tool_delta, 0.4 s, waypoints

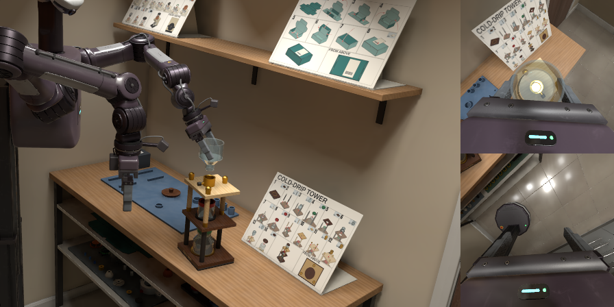R -212 582 1249, 0 100 0, 22 0 -98, 110. L 1 595 1689, 56 82 -12, -21 0 -98, 81. Base. Camera 997, 3 33 94, 100 -10 0

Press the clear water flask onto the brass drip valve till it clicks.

R500499500500500500500 L492505514499500501490 B500500500
